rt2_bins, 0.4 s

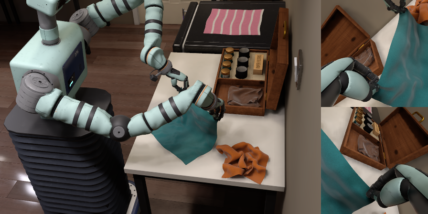R 644 -40 122, 0 0 -100, 56 83 0, 0, tips 10 46 99, 16 39 102, 4 48 105. L 484 109 121, -1 0 -100, -97 -22 1, 0, tips 11 -45 99, 17 -47 105, 2 -45 104. Base. Camera 773 -1150 1087, -23 75 -62, 97 21 -10

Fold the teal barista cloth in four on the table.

0 115 113 123 136 120 128 255 128 128 128 128 128 128 128 128 128 115 113 123 133 124 121 255 128 128 128 128 128 128 128 128 128 128 128 128
